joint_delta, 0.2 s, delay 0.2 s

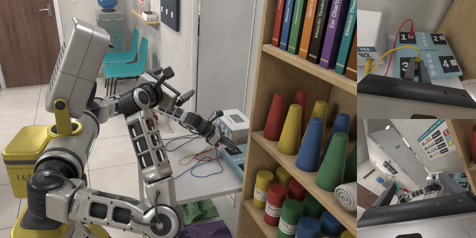R joints 81 16 -29 124 -119 74 59, 369 42 1301, 49 87 -7, 77 -47 -42, 110. L joints 74 59 -83 96 -144 45 58, 625 307 916, 82 -1 -57, -1 -100 0, 10. Torso joints 358. Base. Camera 347 -863 1635, 3 89 -45, 100 -4 1

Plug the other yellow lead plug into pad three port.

R499499499497500499498500 L485495498490489489507490 B500500500
